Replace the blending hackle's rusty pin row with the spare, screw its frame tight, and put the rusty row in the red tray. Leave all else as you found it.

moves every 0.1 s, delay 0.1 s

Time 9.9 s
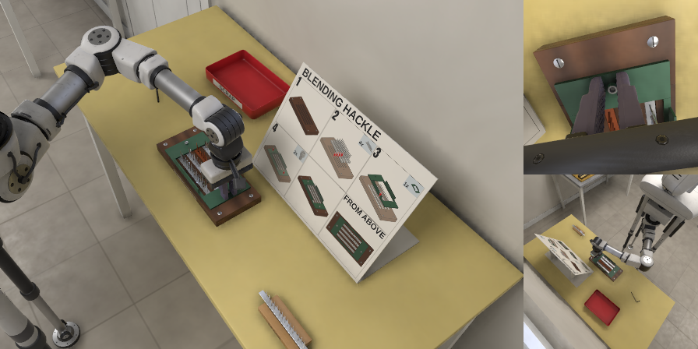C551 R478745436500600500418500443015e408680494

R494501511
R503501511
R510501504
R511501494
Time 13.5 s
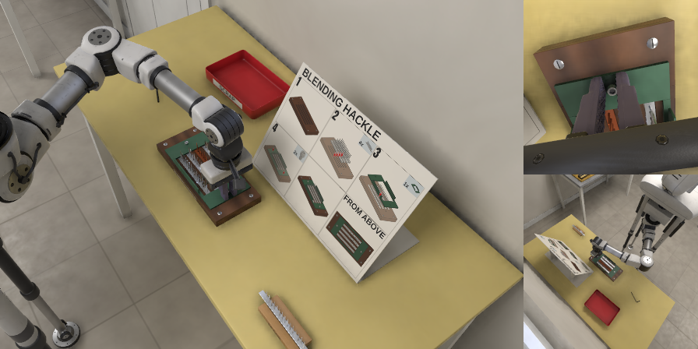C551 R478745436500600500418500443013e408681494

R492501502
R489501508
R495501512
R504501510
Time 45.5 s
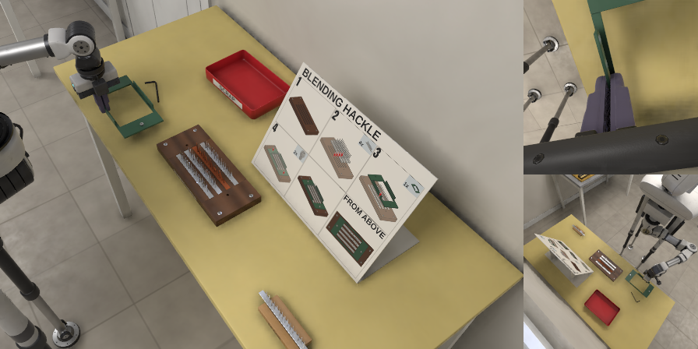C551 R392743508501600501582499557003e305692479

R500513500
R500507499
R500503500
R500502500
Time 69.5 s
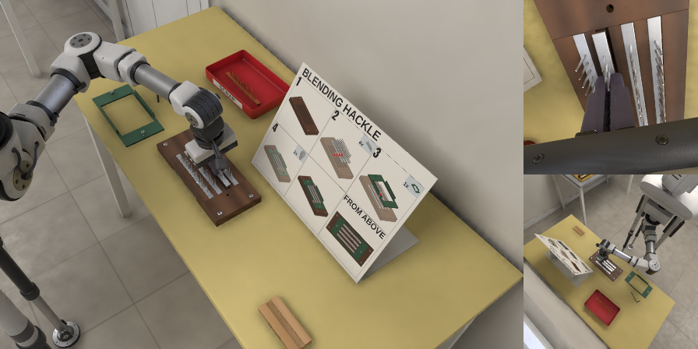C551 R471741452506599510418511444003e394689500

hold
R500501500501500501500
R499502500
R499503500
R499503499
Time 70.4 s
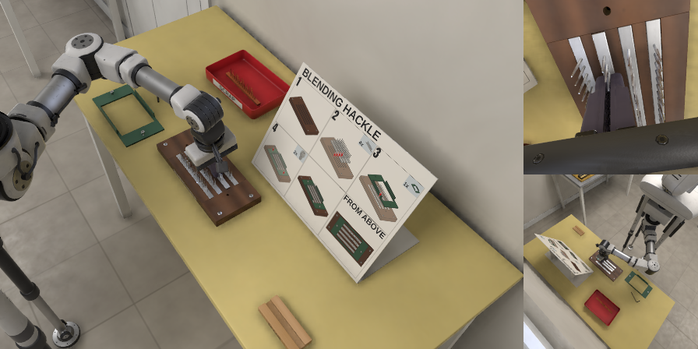C551 R471743452505599511418510444003e395689500

R500500498496500504500
R500501498496500504500
R500502499496500503500
R500503499496500502500
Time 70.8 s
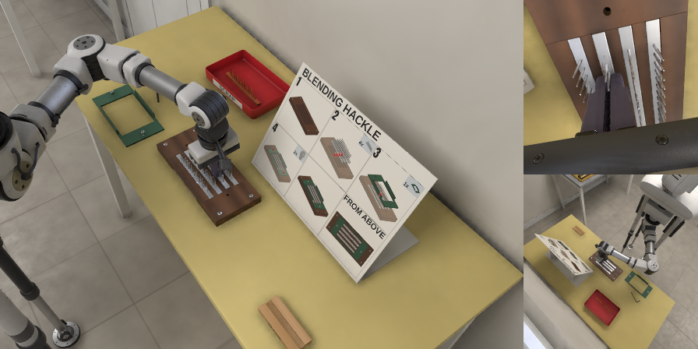C551 R471743452500600506417504444003e396690499

R500504499496500501500
R500504499496500500500
R500503500497500499500
R499503500498500499500
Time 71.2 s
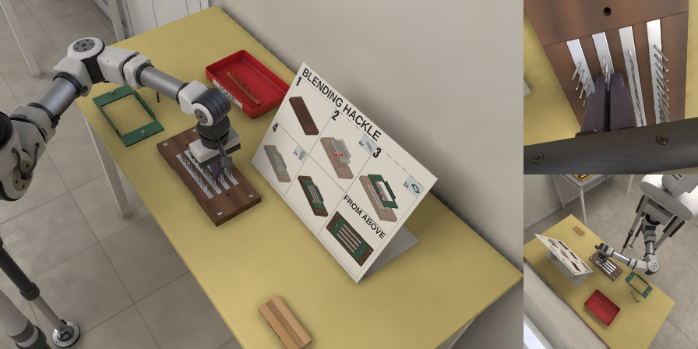C551 R471745452500600501417500444003e395692500

hold
hold
R500500500500500500500
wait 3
R500500500500500500512
hold
hold
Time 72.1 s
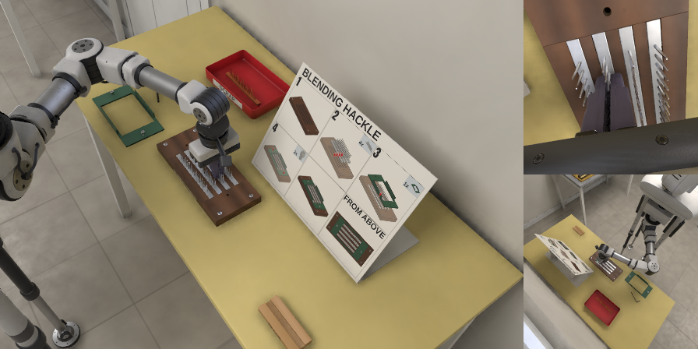C551 R471745452501600500417501444003e394693500

hold
hold
R500491500
R499480500499500500500
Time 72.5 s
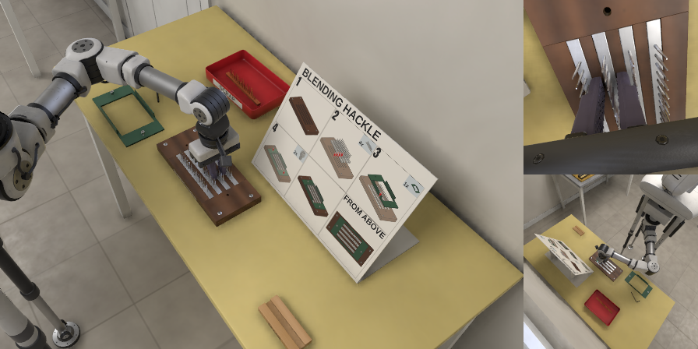C551 R471745452500600500417500444015e394692500

R494471503
R487469508
R477475515
R466484522e458482507
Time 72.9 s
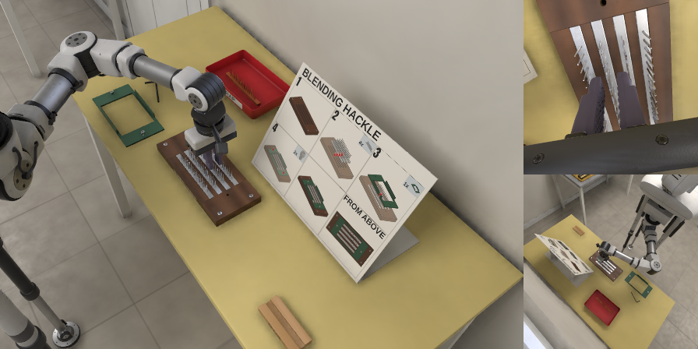C551 R469734454501600499417500444015e391688501

R458492528e447482506
R454496530
R453499530500499501500
R452500531
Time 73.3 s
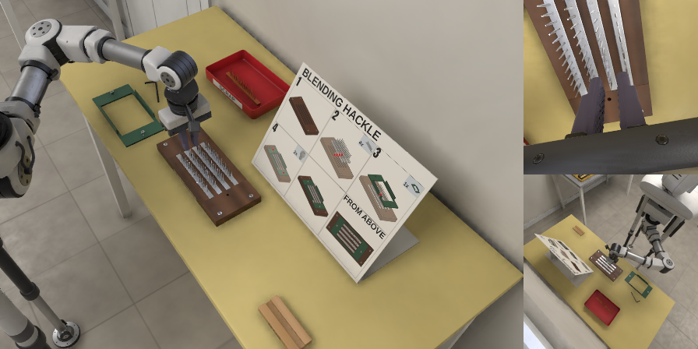C551 R452730465501600500417500444015e371683504

R451500531e441500492
R451500531e439489486
R451499531e441491482
R451499531
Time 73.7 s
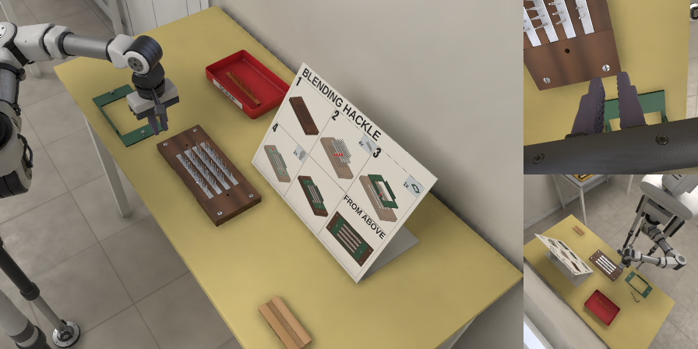C551 R432730478501600500418500443015e345682501

R452500531
R453501531
R454502530501500501500e459502475
R457505528e463491473
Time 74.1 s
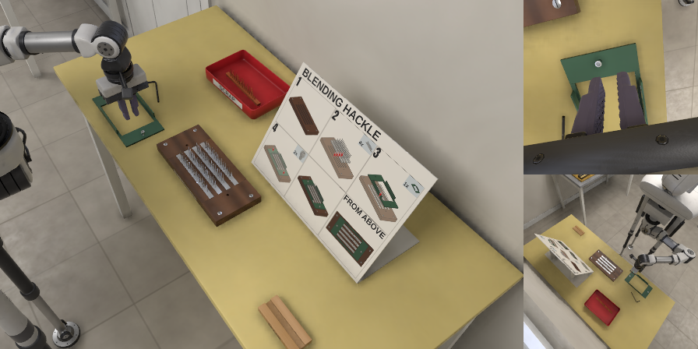C551 R410730493501600500418500443015e318684489

R462511524e469493475
R468517520
R479521514
R488522508
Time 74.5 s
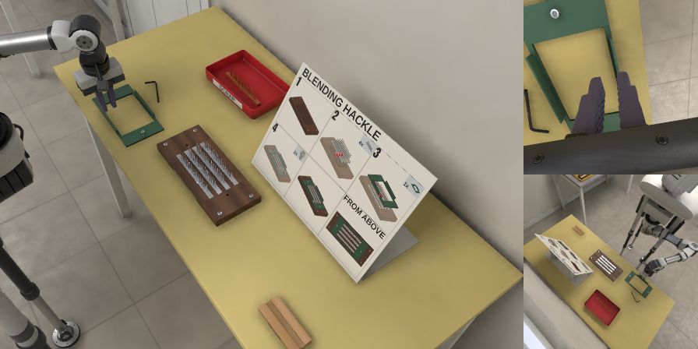C551 R395735503500600500418500443015e307685480

R495515503
hold
hold
hold
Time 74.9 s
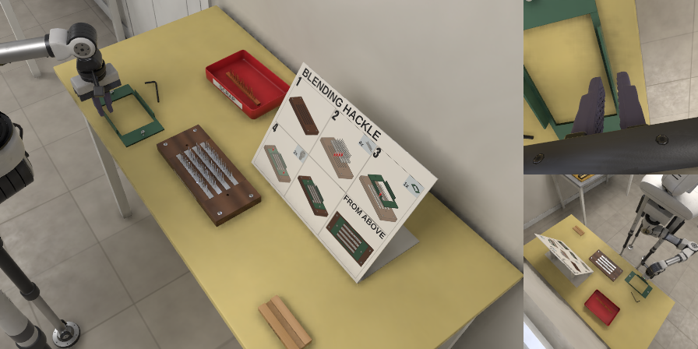C551 R393740504500600501418500443015e306687480

R501508500500500500497
R501516501499500500500
R501520501
R501520500
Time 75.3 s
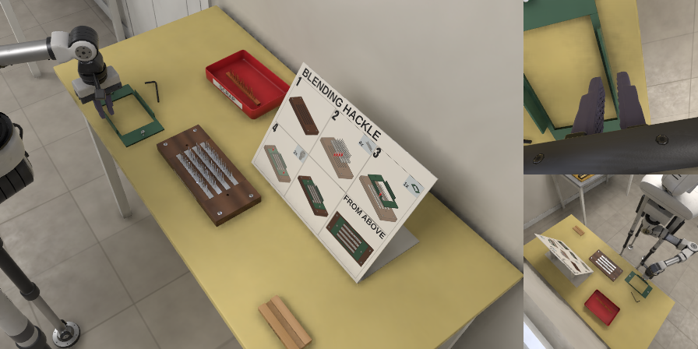C551 R393744504500600500418500443012e306690480

R500515500
R500510500
hold
hold
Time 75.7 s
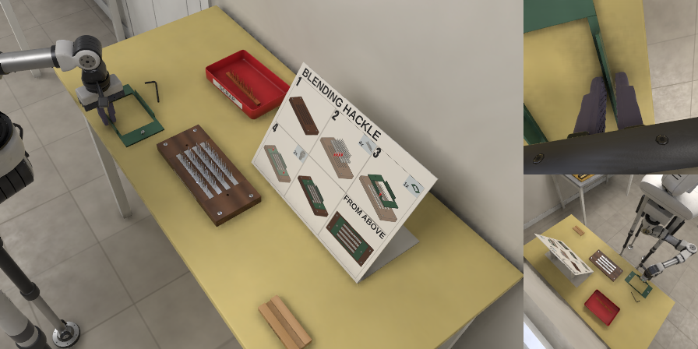C551 R393750505500600500418500443012e306692480

R500500500
R500500500500501500488
hold
R500500500500500500500
hold
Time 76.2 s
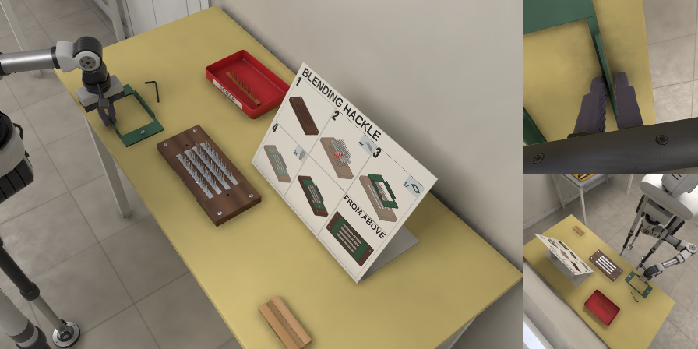C551 R393750504500600500418500443012e306692480

hold
hold
hold
hold
hold
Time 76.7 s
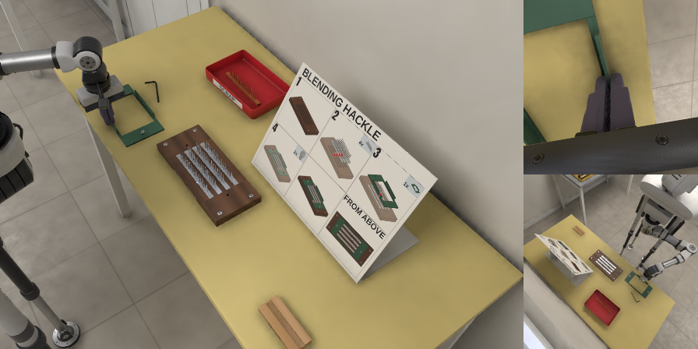C551 R393750504500600500418500443003e306692480

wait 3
R500489499
R501477498
R505467497
R509463493
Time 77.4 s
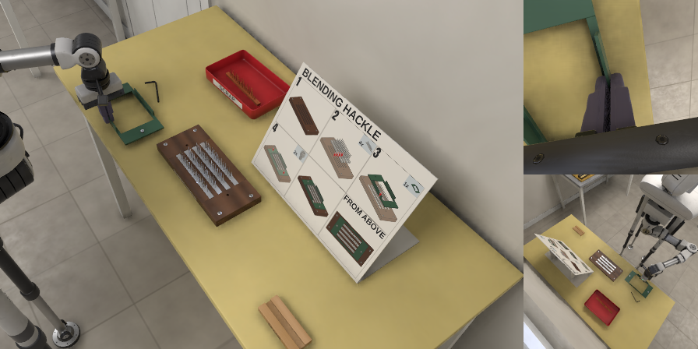C551 R394744504499600499418499443003e307688481

R515464487
R522469481
R529477475
R534484470501500499500
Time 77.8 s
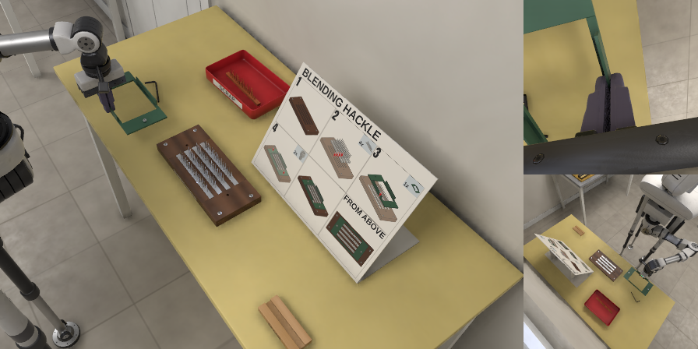C551 R401731497499600499418499443003e314680485

R538491467
R540496465
R541498464
R541498463501501498500e545493520
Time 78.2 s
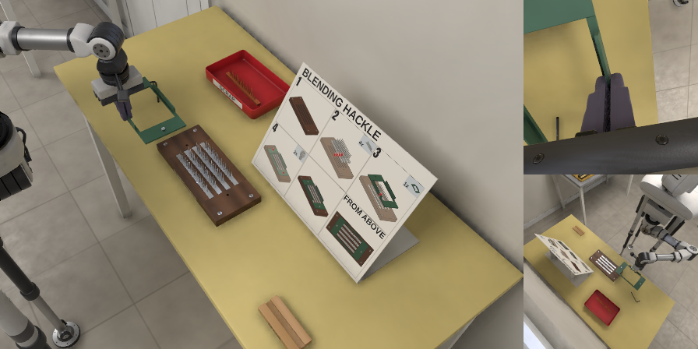C551 R417728483499600499418499443003e330675494

R541498464
R541498464
R540498464501500499500
R538498465
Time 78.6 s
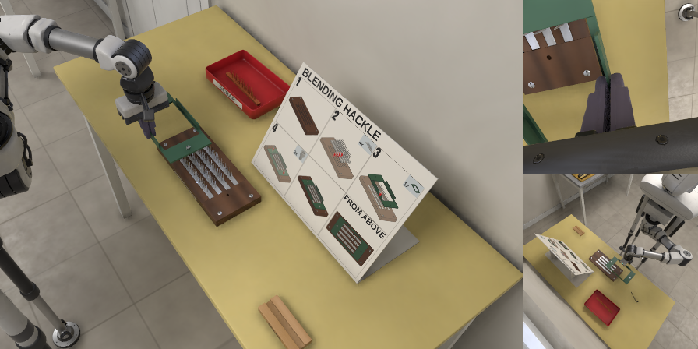C551 R431728469500600500418500443003e346672499

R536500467501500498500
R534502470
R530506474
R524511478
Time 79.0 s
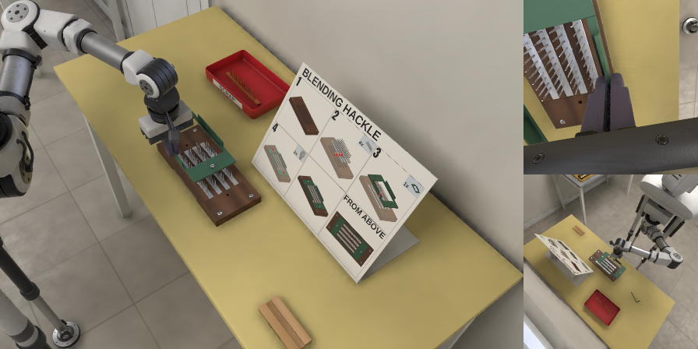C551 R448729453500600500418500443003e373668501

R514518487
R506523495
R501523500
R500519500
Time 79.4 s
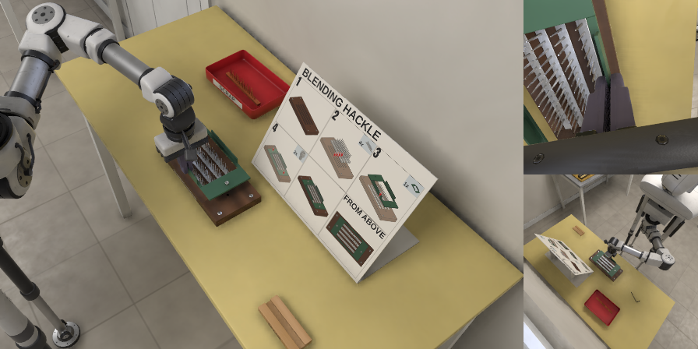C551 R453738449500600500418500443003e380672501

R500511500
hold
hold
hold
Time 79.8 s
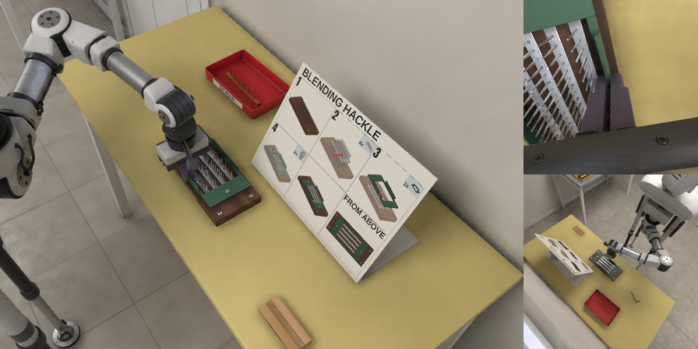C551 R453743448500600500418500443003e380674501

R500498500501500499500
hold
R500501500502500498500
R500503500
R499503500
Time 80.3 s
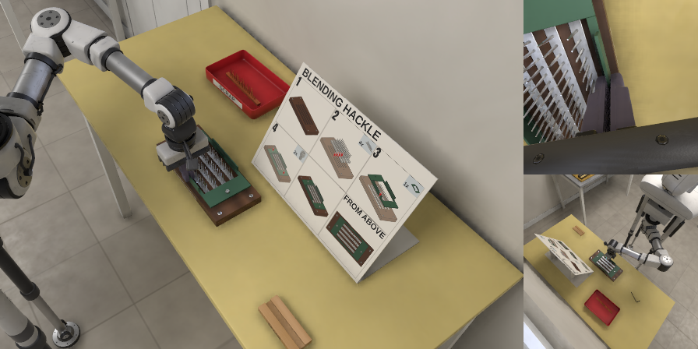C551 R453743448501600501418502443003e380674501

R499502500500500500500
hold
hold
R500501500500500500512
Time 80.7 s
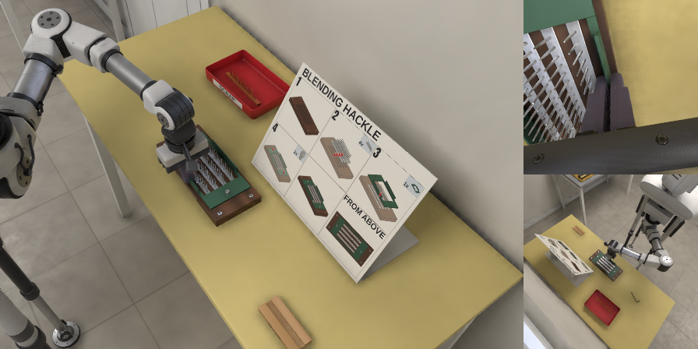C551 R453744448501600501418501443003e380674501

hold
hold
hold
hold
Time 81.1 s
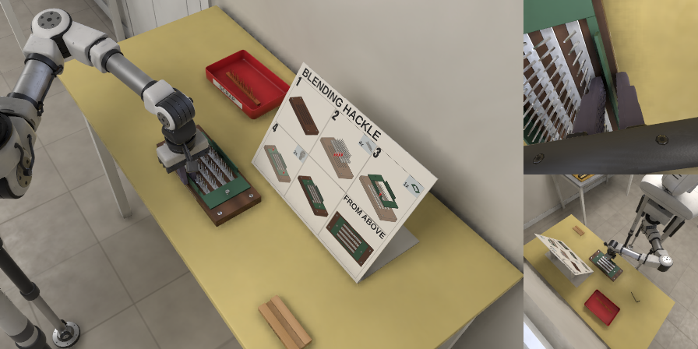C551 R453744448501600500418501443015e380675501

hold
R500495500
R500485500
R504475498
R510470495
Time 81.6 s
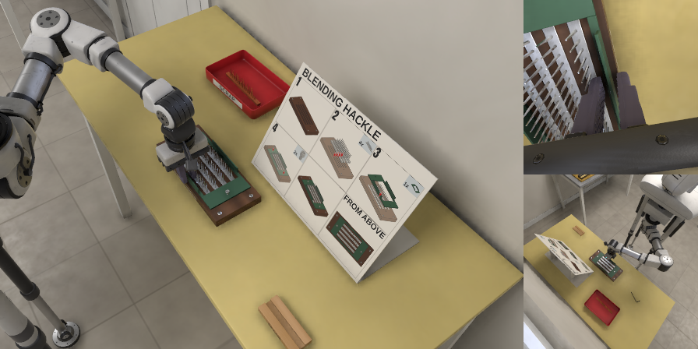C551 R453742448501600501418501443015e380673501

R519473491500491500500
R529480488500474500500
R536489485500462500503
R538498484500458500500
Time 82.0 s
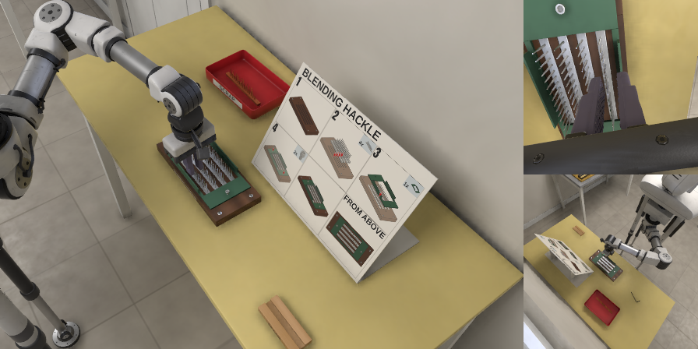C551 R461731445501600501428501430015e387667498

R536506485500465499500
R530514488500477499500
R520518492500488499500
R510519496
